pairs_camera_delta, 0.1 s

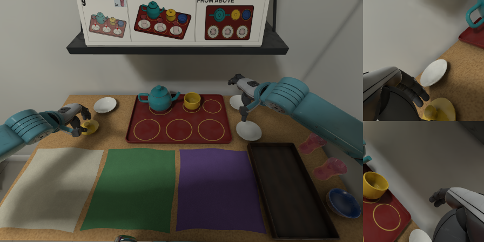R 204 -74 589, -5 40 92, -16 -91 38, 96, tips 15 -31 112, 21 124 112, 5 125 113. L -373 9 616, -2 45 89, 8 89 -45, 36, tips 15 -21 125, 21 -73 125, 4 -72 125. Base. Head 0 52. Camera 532, 0 -61 -79

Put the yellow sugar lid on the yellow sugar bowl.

R: position x=+0 y=+0 z=+0 thumb thumb_x=+0 thumb_y=+0 thumb_z=+0 index index_x=+0 index_y=+1 index_z=+0 middle middle_x=+0 middle_y=+0 middle_z=+0 | L: position x=+1 y=+3 z=+4 grip=-1 thumb thumb_x=+0 thumb_y=+0 thumb_z=+0 index index_x=+0 index_y=+0 index_z=+0 middle middle_x=+0 middle_y=+0 middle_z=+0 | base forward=+0 left=+0 turn_left=+0.0
